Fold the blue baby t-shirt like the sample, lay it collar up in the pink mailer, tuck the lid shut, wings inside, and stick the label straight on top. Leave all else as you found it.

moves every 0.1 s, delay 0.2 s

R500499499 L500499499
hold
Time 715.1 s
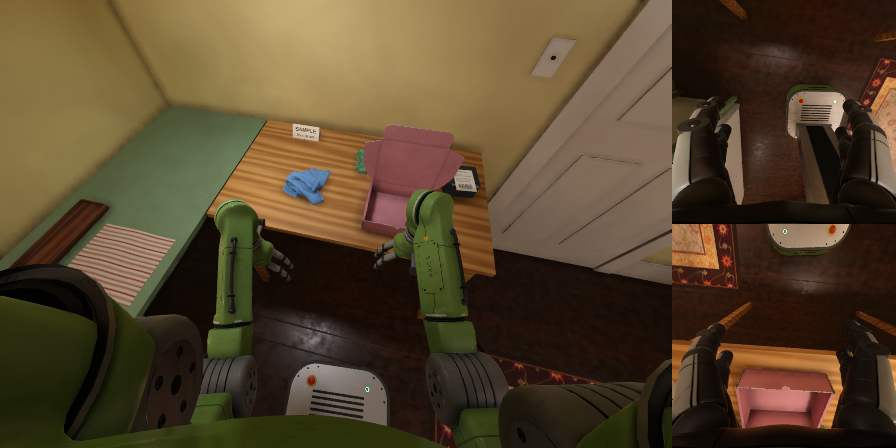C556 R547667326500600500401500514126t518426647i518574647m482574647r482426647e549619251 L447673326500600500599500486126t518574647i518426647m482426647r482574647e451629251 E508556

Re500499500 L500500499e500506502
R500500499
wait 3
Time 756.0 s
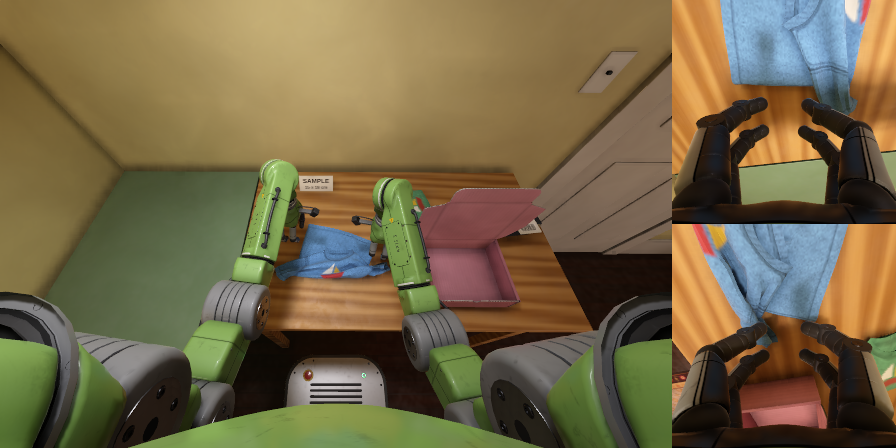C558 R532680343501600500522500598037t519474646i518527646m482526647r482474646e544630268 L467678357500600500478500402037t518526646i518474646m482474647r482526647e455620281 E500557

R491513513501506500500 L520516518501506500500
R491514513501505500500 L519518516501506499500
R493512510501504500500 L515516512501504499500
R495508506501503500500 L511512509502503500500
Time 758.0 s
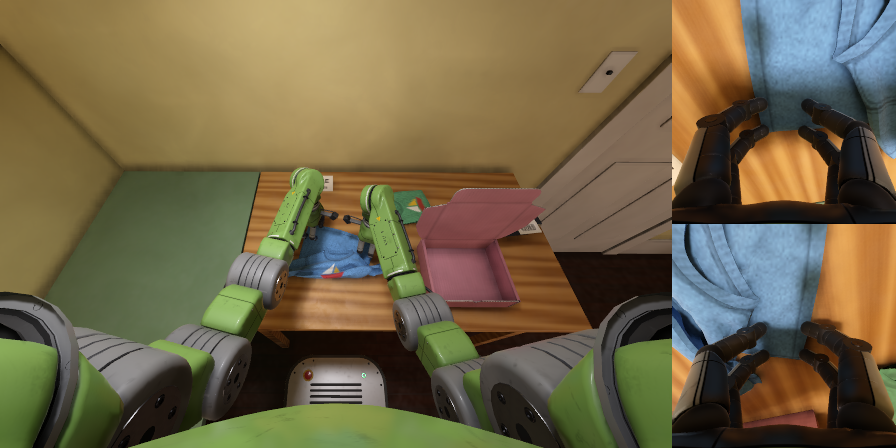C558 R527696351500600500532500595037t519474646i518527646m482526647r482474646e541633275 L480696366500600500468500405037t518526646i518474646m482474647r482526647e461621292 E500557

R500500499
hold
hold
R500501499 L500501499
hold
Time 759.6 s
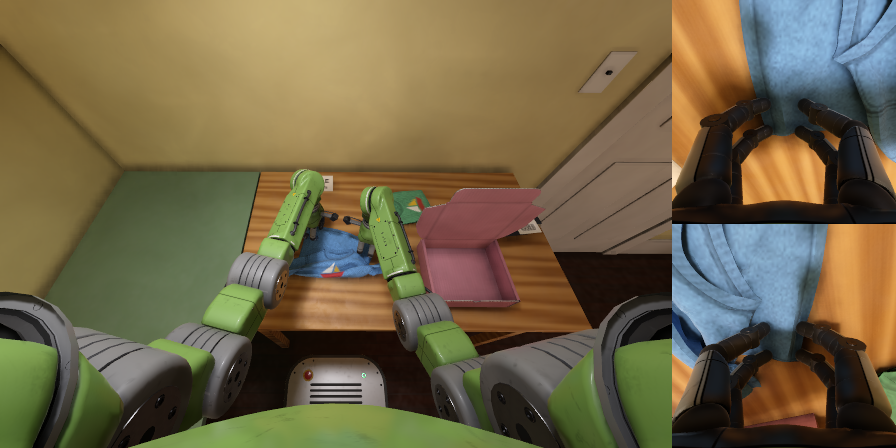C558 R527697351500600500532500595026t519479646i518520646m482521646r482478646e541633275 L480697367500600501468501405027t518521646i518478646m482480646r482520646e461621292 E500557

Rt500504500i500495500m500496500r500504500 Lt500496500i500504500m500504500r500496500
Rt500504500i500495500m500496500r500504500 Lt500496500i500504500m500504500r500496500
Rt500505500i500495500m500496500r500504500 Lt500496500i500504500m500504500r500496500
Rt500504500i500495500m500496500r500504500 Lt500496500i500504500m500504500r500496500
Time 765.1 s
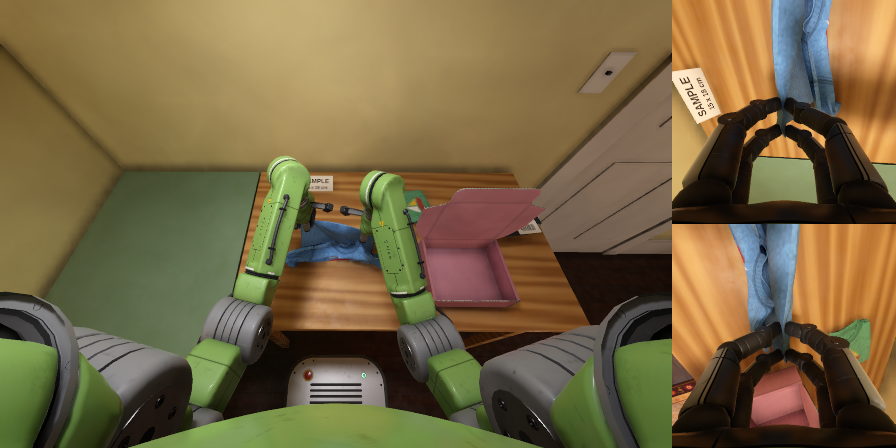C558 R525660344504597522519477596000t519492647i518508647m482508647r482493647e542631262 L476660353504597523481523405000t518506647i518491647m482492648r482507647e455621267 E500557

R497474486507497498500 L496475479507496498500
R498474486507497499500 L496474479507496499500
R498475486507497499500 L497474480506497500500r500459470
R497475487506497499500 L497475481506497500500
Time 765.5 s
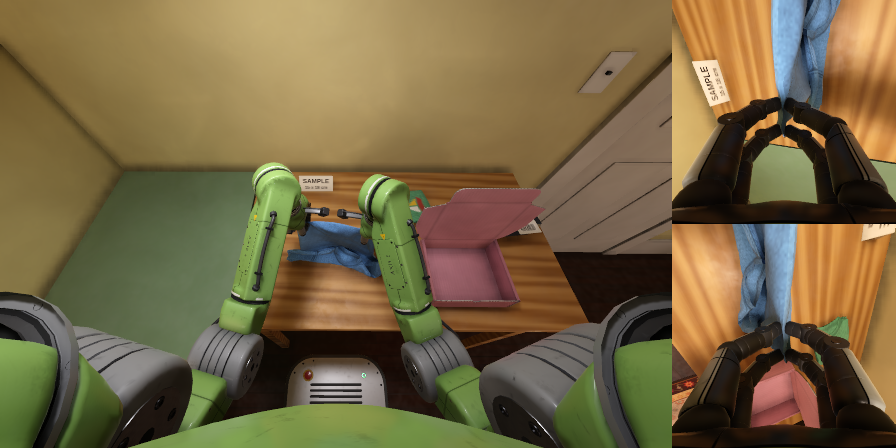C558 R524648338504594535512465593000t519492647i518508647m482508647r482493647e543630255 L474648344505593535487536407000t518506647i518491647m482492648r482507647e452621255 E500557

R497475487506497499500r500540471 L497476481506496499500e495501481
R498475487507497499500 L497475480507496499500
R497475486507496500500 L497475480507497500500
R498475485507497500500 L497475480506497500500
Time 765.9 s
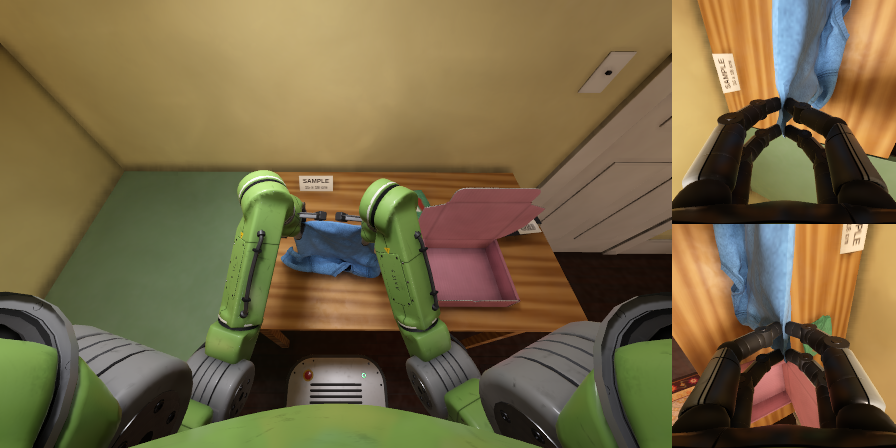C558 R522636332504589545507455589000t519492647i518508647m482508647r482493647e545628250 L472636336504589545493545411000t518506647i518491647m482491648r482507647e450620246 E500557

R498475485507497499500 L498475479506497500500
R498475485506497499500e510484481 L498476479507497500500e495506488
R499475484506497500500e511483480 L498476480507497500500
R499476483507497500500e510492484 L499476480506497499500e494504491
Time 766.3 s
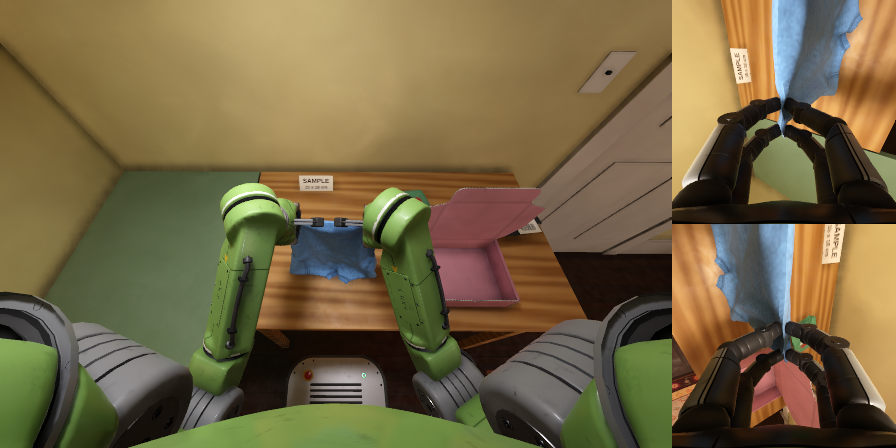C558 R522627327502585553503447585000t519492647i518508647m482508647r482493647e547625244 L471627329502585553496553415000t518506647i518490647m482491648r482507647e447621239 E500557

R500476483507498500500 L500477479506498500500e494503493
R500476482507499499500e507498493 L500477479506499500500e493501493
R500476480507500499500e507498494 L500476479506499500500e493501495
R500477478506501500500e508499495 L500476479506500500500e492501496
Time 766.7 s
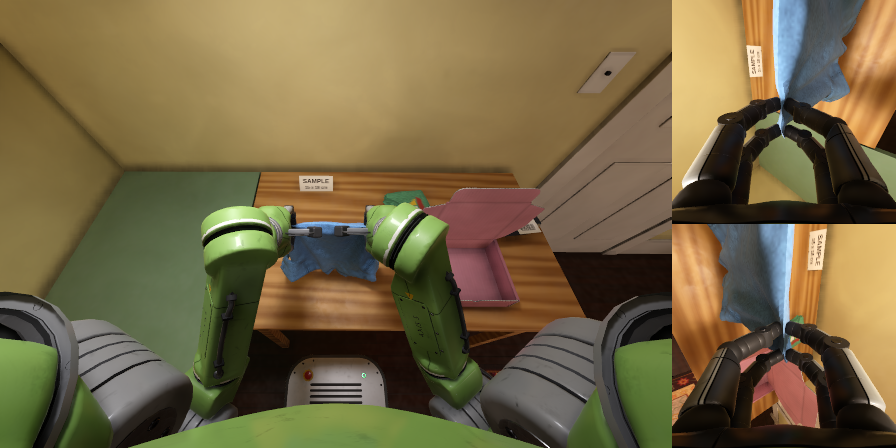C558 R521616320501579561500439579000t519492647i518508647m482508647r482493647e551622238 L471616320501579562499562421000t518506647i518490647m482491648r482507647e444622235 E500557

R500478479506501500500e509496496 L500478480506500500500e490498496
R500482482505500500500e508496498 L500482483505500501500e490496497
R500487487503500500500e505498500 L500487488504500501500e492497499
R500494493e502499501 L500493494e496498500
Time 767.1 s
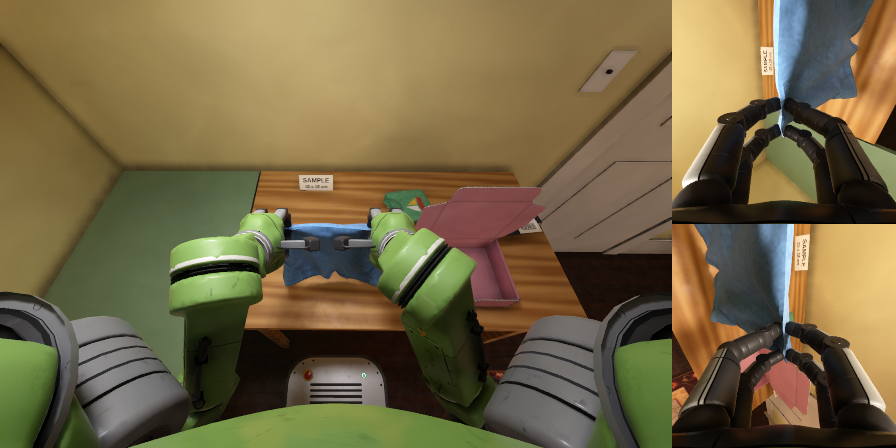C557 R521605311501573569501431573000t519492646i518508647m482508647r482493647e555620236 L471605311501572569499569428000t518506647i518490647m482491648r482507647e440621234 E500557

Le499499500
R500500501500500500500
hold
hold
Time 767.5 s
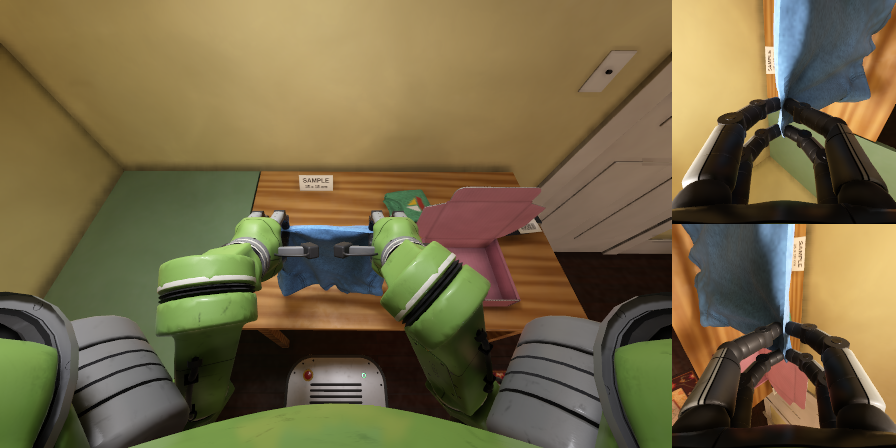C558 R521604310501572569501431572000t519492646i518508647m482508647r482493647e556620236 L471604310501572570499570428000t518506647i518490647m482491648r482507647e439621233 E500557

hold
hold
hold
hold
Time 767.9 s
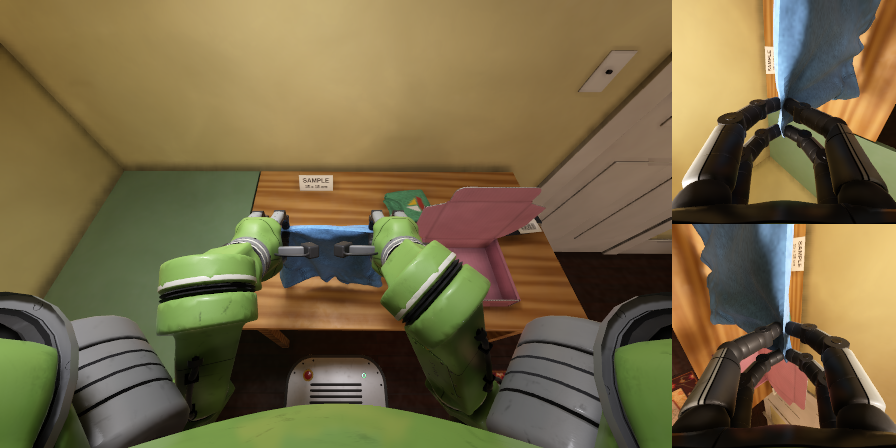C558 R521604310501572569501431572000t519492646i518508647m482508647r482493647e555620237 L471604310501572570499570428000t518506647i518490647m482491648r482507647e439621233 E500557

hold
hold
hold
hold
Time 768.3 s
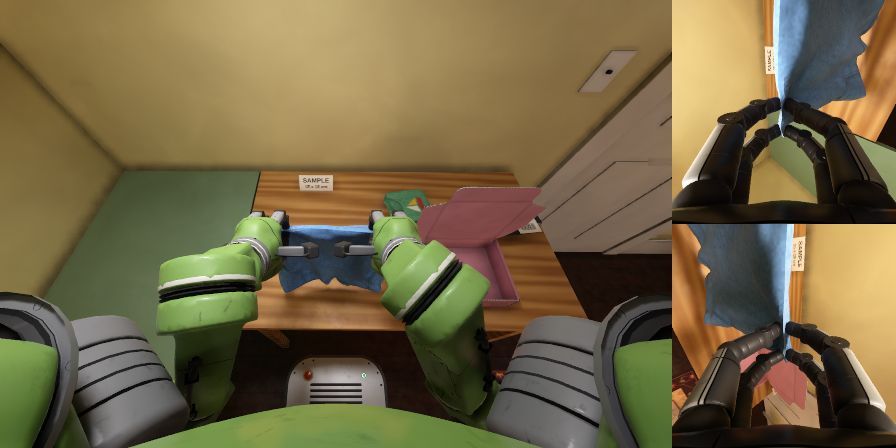C558 R521604310501572569501431572000t519492646i518508647m482508647r482493647e555620236 L471604310501572570499570428000t518506647i518490647m482491648r482507647e439621233 E500557

hold
hold
hold
hold
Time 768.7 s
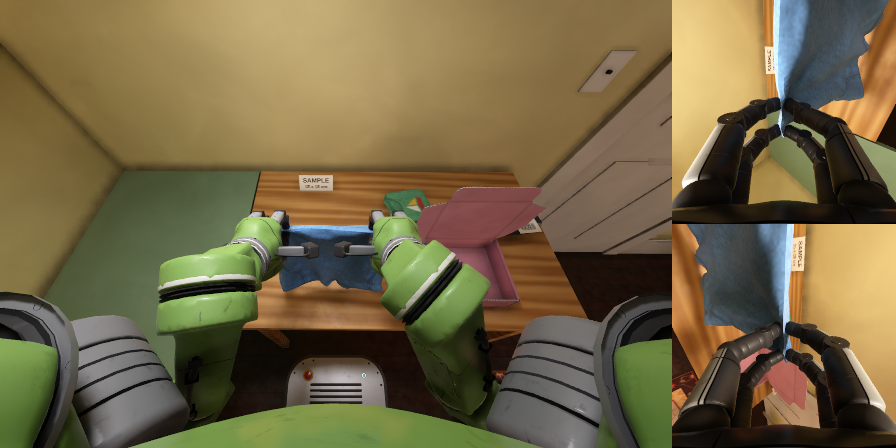C558 R521604310501572569501431572000t519492646i518508647m482508647r482493647e555620237 L471604310501572570499570428000t518506647i518490647m482491648r482507647e439621233 E500557

hold
hold
hold
hold
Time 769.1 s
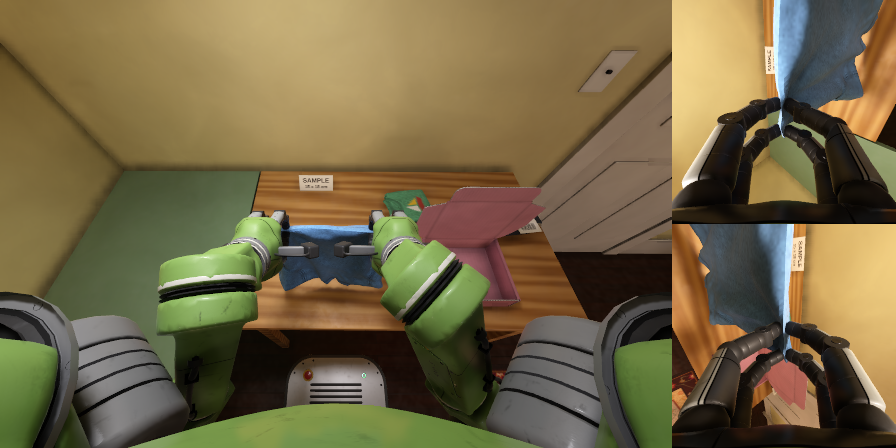C558 R521604310501572569501431572000t519492646i518508647m482508647r482493647e555620237 L471604310501572570499570428000t518506647i518490647m482491648r482507647e439621233 E500557

hold
hold
hold
R500505495498500500500 L500506495498500500500
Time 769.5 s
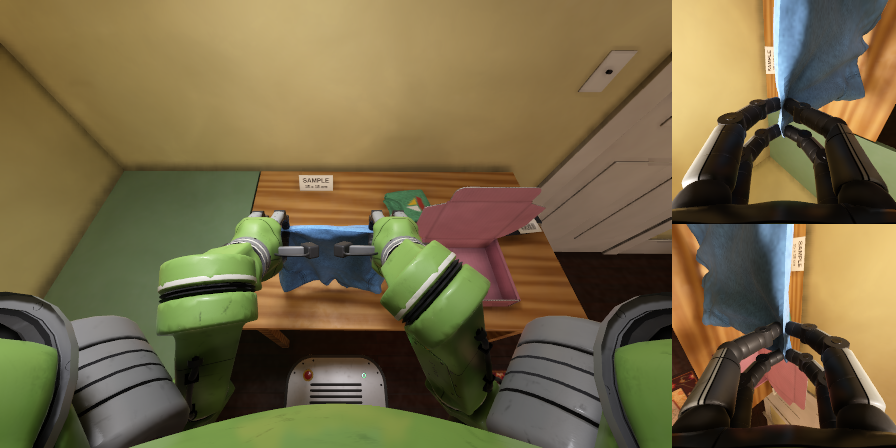C558 R521604310501572569501431572000t519492646i518508647m482508647r482493647e555620237 L471604310501572570499570428000t518506647i518490647m482491648r482507647e439621233 E500557

R500512490496500500500 L500512490496500500500
R500518487493500500500 L500518488493500500500e492498492
R501523487491500500500 L500523488490500500500e493498491
R501525491490500500500 L500525491490500500500
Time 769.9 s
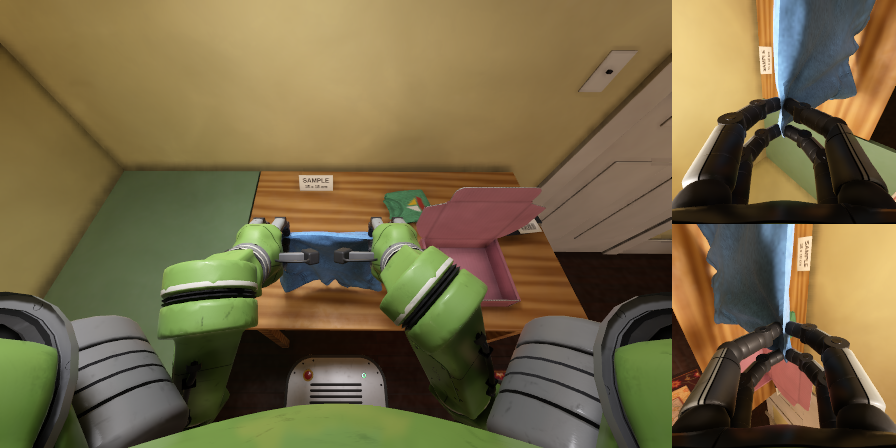C558 R521610306501577563501437577000t519492646i518508647m482508647r482493647e558620234 L471610306501577564499564423000t518506647i518490647m482491648r482507647e436620231 E500557

R500524497490500500500 L500525496490500500500
R500524504491500500500 L500524504492500499500
R500523510493500500500 L500523510493500499500
R500522516495500500500 L500522516494500500500
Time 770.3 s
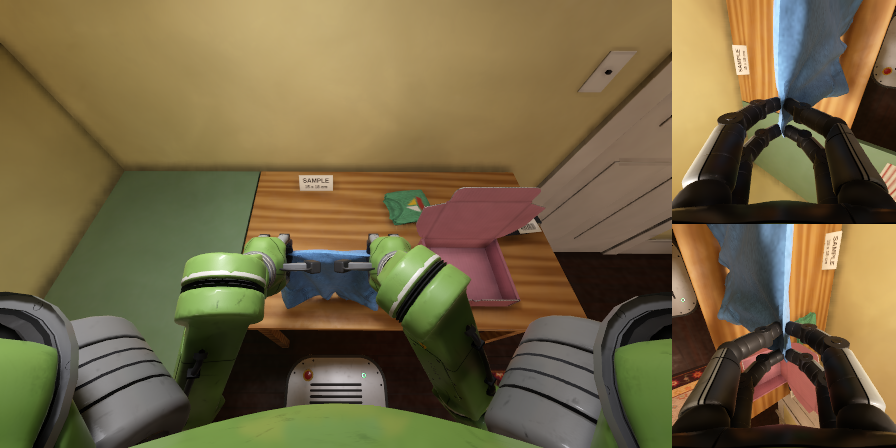C557 R521621305501585552501448585000t519492646i518508647m482508647r482493647e558622233 L471622306501585553499553415000t518506647i518490647m482491648r482507647e436620227 E500557

R500521520495500500500 L500521521495500500500
R500521521 L500521521497500500500
R500521520498500500500 L500521519498500500500
R500521518 L500520518
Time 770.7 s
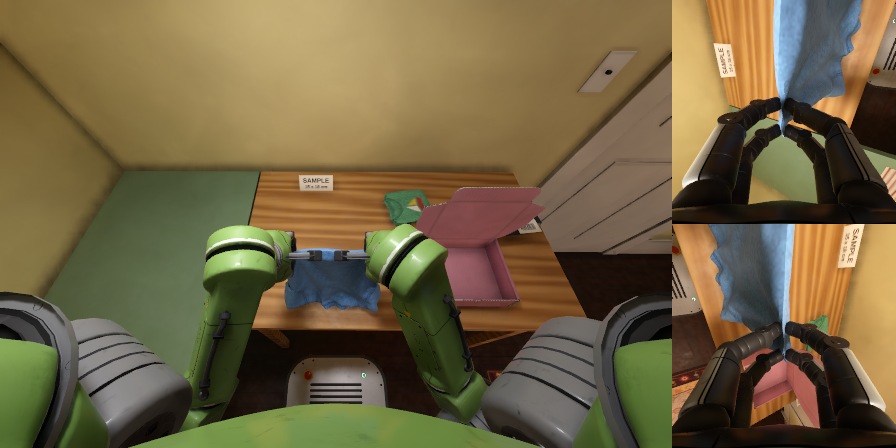C558 R521630312501588547501453588000t519492646i518508647m482508647r482493647e552627236 L471630313501588547499547412000t518506647i518490647m482491648r482507647e442622230 E500557

R500520518 L500520518
R500520518500500500500 L500520519500500500500
R500520519499500500500e496506505 L500520519
R501519519 L500520519499500500500
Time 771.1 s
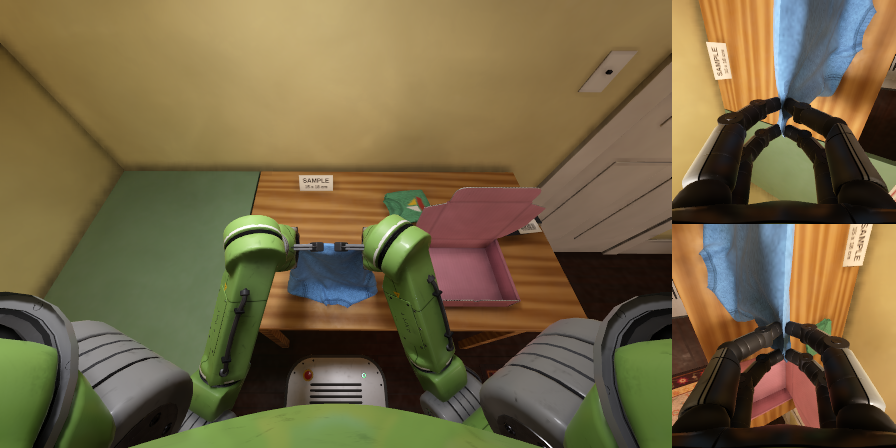C558 R521641322501589545501455589000t519492647i518508647m482508647r482493647e549633241 L471641322501589545499545411000t518506647i518490647m482491648r482507647e445627235 E500557

R501519518 L500520519
R500520519500500501500 L500519518
R500520519499500500500 L500519518500500500500
R500519518 L500520519499500500500
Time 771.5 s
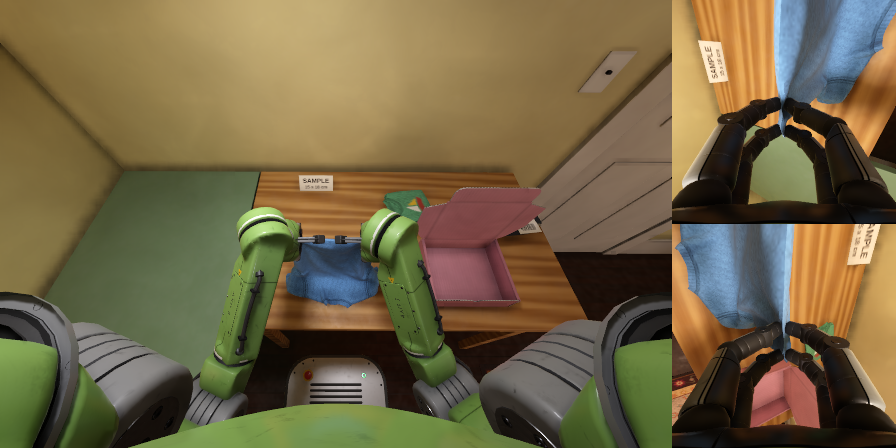C558 R522650330501590544501456590000t519492647i518508647m482508647r482493647e547636244 L471650331501590544499544410000t518506647i518490647m482491648r482507647e447630239 E500557

R500519518499499500500 L500520519
R500519519 L500519518500500500500
R500520519499500500500 L500519518499500500500
R501520518 L500519518
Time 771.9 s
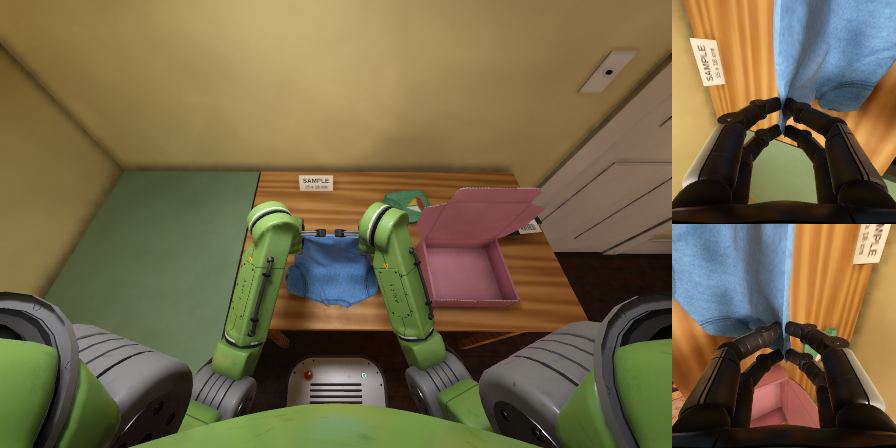C558 R521657338501591542500458591000t519492647i518508647m482508647r482493647e545639249 L471658338501590543499543410000t518506647i518490647m482491648r482507647e449633245 E500557

R501519518 L500519519499500500500
R500519518499500501500 L501519519
R500519519 L500519519500500500500
R500518519499500500500 L500519519499500500500
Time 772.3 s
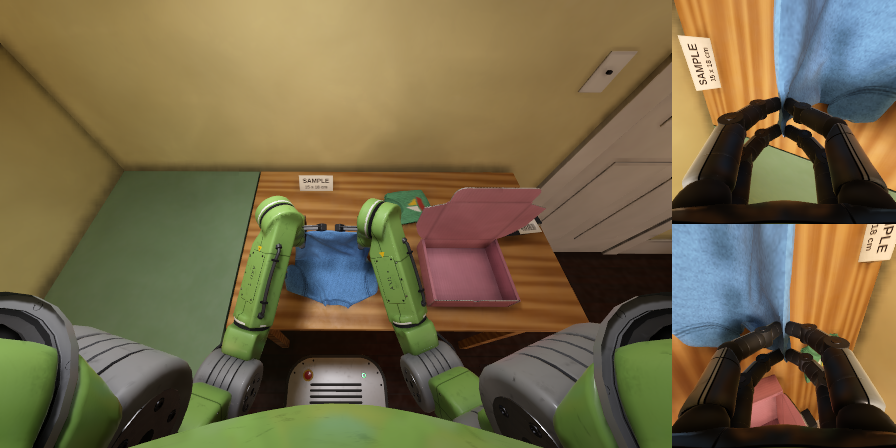C558 R522667346501591541501459591000t519492647i518508647m482508647r482493647e544640254 L471667347500591541499541409000t518506647i518491647m482491648r482507647e451634251 E500557

R500518519 L500518519
R500518520500500500500 L500518519
R500519521499500500500 L500518520499500500500
R500519523 L500519523
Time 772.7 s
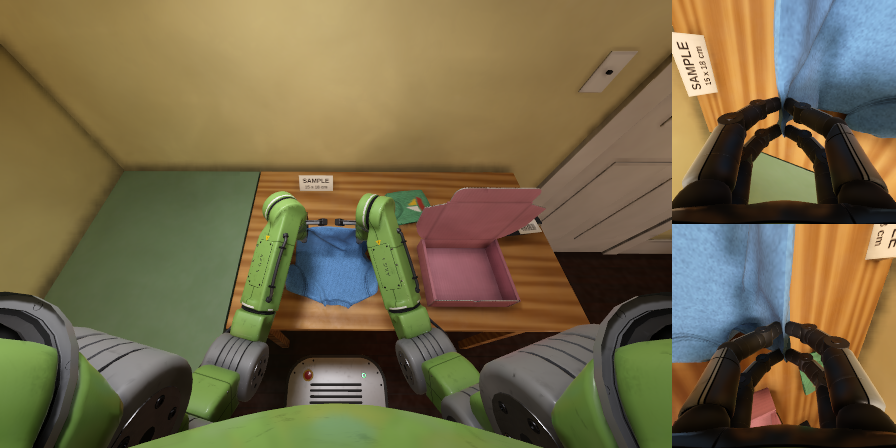C558 R522675355501592539501461592000t519492647i518508647m482508647r482493647e542640260 L471675356500592539499539408000t518506647i518491647m482491648r482507647e453635258 E500557

R501520525499500500500 L500520525499500500500
R501520525499500500500 L500520525499500500500
R500519524499499500500 L500518525499500500500
R500517521499499500500 L501516521499500499500
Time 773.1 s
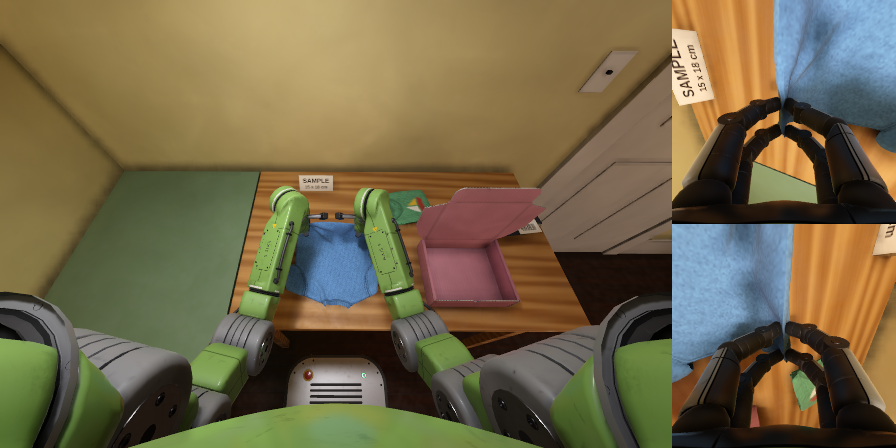C558 R522684366501593536501464593000t519492647i518508647m482508647r482493647e541639270 L471684367500593537499537407000t518506647i518491647m482491648r482507647e455635269 E500557

R500514517498500500500 L501515517499500499500
R500511511497500500500 L500512511497500500500
R500509506495500500500 L500509506494500500500
R500507503492500500500 L500507503491500500500
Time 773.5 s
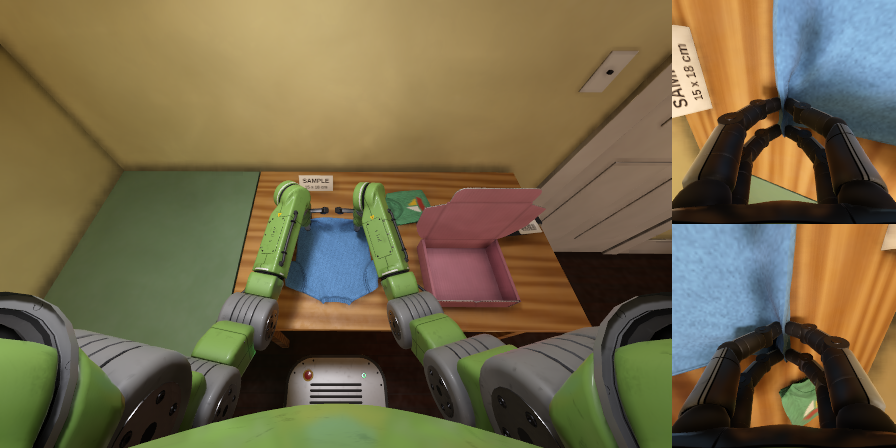C558 R522692374501595532501468595000t519492647i518508647m482508647r482493647e539636278 L471692375500595532499532405000t518506647i518491647m482491648r482507647e456632278 E500557

R500506501489500501500e497482524 L500505502490500500500e503492525
R500505501489500501500e497480525 L500505501489500500500e502491525
R500504501489500500500 L500504500489500500500
R500503499489500500500 L500503499489500500500
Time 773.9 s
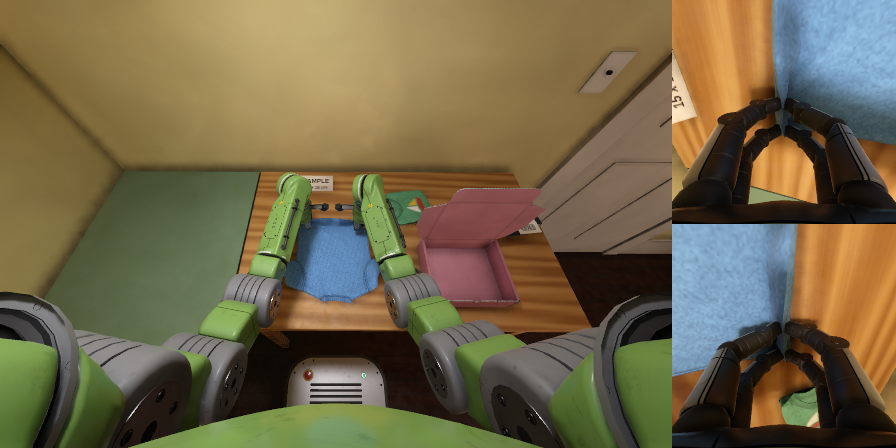C558 R522695375500598519501481598000t519492647i518508647m482508647r482493647e538631287 L471695376500598519499519402000t518506647i518491647m482491648r482507647e457629288 E500557

R500502498489500500500 L500502498489500500500
R500502497491500500500 L500502497491500500500
R500501497493500500500m500460471 L500501497493500500500
hold
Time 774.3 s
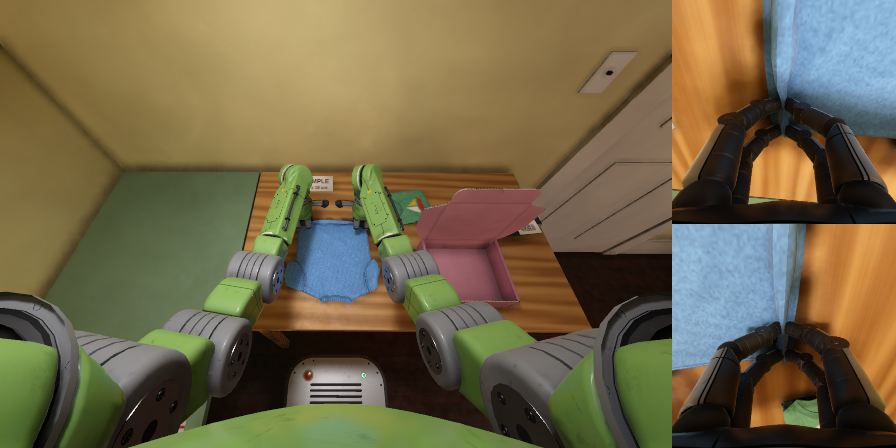C558 R522697375500600504501496600000t519492647i518508647m482508647r482492647e537624297 L471697375500600504499504400000t518506647i518491647m482492648r482507647e458623297 E500557

hold
hold
hold
hold
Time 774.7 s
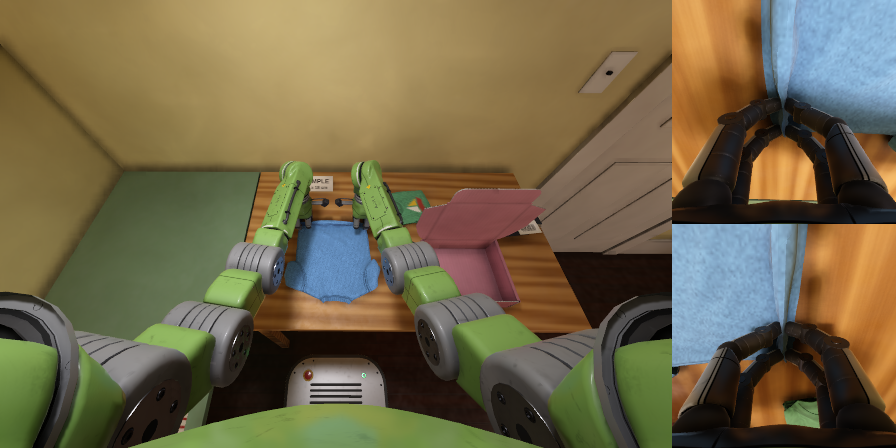C558 R522697374500600500501500600000t519492647i518508647m482507647r482492647e537622299 L471697375500600500499500400000t518506647i518491647m482492648r482507647e459622299 E500557

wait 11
R501501499t500524485i500466477m500465476r500535476 L500500500t500475484i500536476m500538474r500464475
R501502501t500507494i500486491m500486491r500514490 L500501501t500494493i500515490m500516489r500486490
Rt500488499i500511499m500511499r500489498 L500501502t500514499i500491498m500491498r500511498
R501502501t500483500i500519500m500519500r500482499 L500501502t500519500i500483500m500482499r500518499
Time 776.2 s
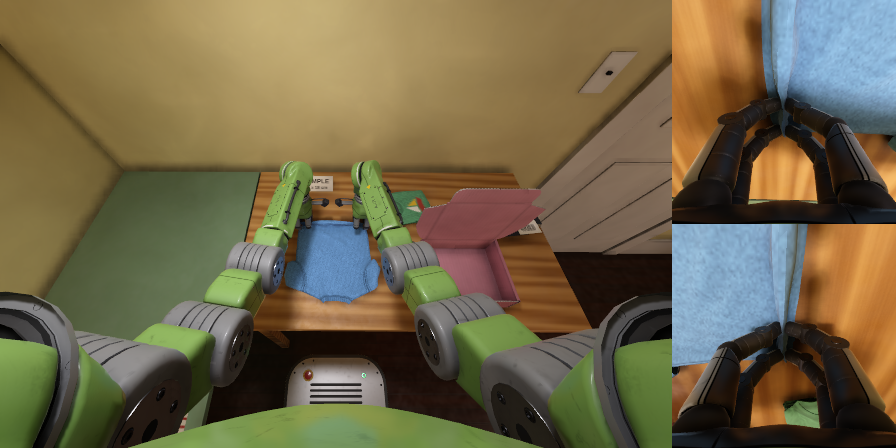C558 R522697374500600500501500600000t519492647i518508646m482507647r482492647e537622299 L472697375500600500499500400000t518506647i518491647m482492648r482507647e459621300 E500557

R500501502t500480502i500522502m500522501r500480501 L500500502t500521501i500479501m500479500r500521500
R500499503500500500500t500487501m500520501r500486501 L500499502t500516501i500486502m500484501r500515502
Rt500492501i500511501m500514501r500495501 L500499501t500510500i500495500m500490500r500505501
R501500501m500509500 L500499502
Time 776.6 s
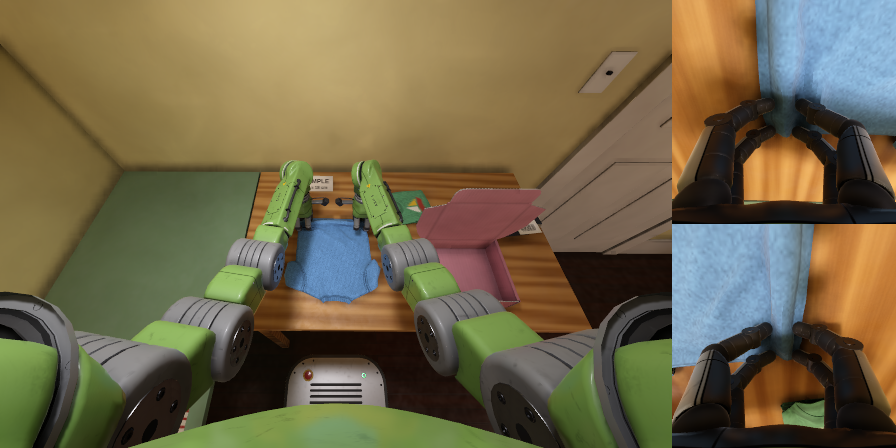C558 R522697376500600500501500600033t519475646i518523646m482523646r482476646e536621301 L471697376500600500499500400034t518525646i518476646m482476646r482524646e459620301 E500557

R501500502t500503499i500496499m500496499r500504499 L500500502t500496499i500506498m500505499r500494498
R500500503t500511497i500484496m500482496r500514496 L500500502t500486497i500517495m500519496r500483495
R500500502t500519494i500473491m500470492r500524491 L500499502t500476493i500528489m500531489r500472489
R500500502t500520494i500472490m500471490r500526490 L500499503t500477492i500529487m500531487r500471487
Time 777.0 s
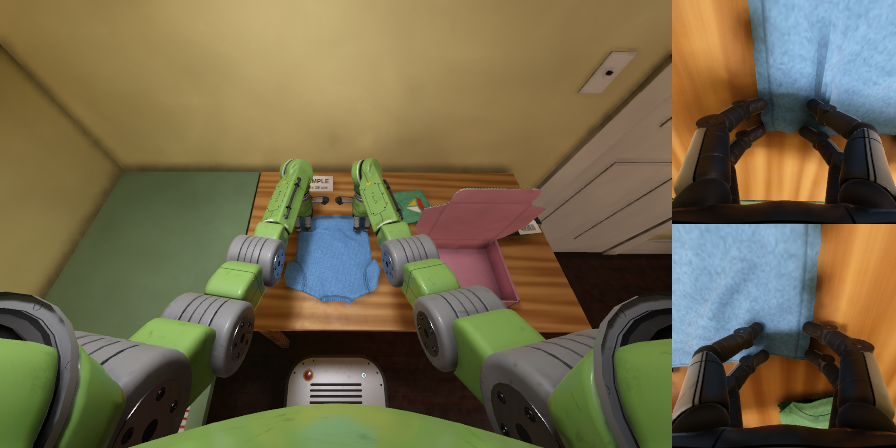C558 R522697377500600500501500600034t519474646i518524645m482527645r482477645e536619302 L471698377500600500499500400032t518527645i518479645m482476645r482522645e459619303 E500557

R500499502t500511497i500485495m500484495r500514495 L500499502t500487497i500515495m500516494r500485495
R500498502t500503501i500498502m500496501r500504501 L500498501t500497501i500502502m500506500r500495500
Rt500500502i500503503m500500502r500500502 L500498500t500500502i500499503m500502502r500499502
Rt500499502i500504503m500502502r500499502 Lt500501502i500498503m500500502r500500502
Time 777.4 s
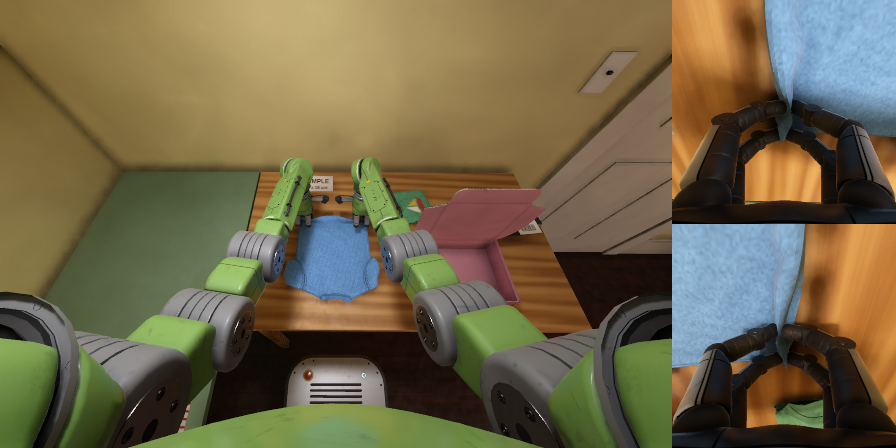C558 R522698378500600500501500600001t519488642i518505640m482509641r482491641e536618304 L471697379500600500499500400001t518512643i518495640m482491641r482508641e459618304 E500557

Rt500498502i500504503m500502502r500498502 Li500497503m500499502r500501502
Ri500504503m500503502r500498502 Lt500501502i500496503m500498502r500502502
Rt500498501i500504502m500503502r500498502
Rt500499501r500498501 Lm500498501r500502501
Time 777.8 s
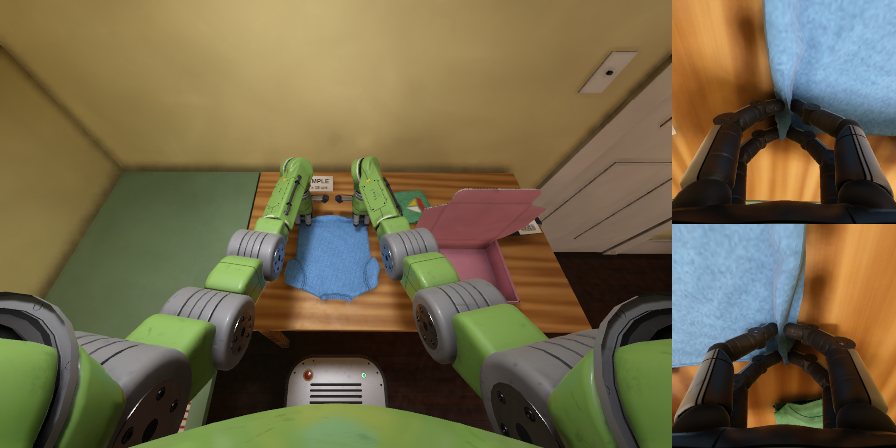C558 R522698378500600500501500600007t519487645i518509644m482512644r482489644e536618304 L471697379500600500499500400006t518513645i518491644m482490644r482510644e459618304 E500557

Ri500502501r500498501 Lm500499501
Rt500499501i500502501m500501501 Li500499501r500501501
Rm500501501r500498501 Li500498501m500499501r500501501
L500499498t500501501
R501500498
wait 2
R500494498i500501501 L500494498
R500488498 L500488498
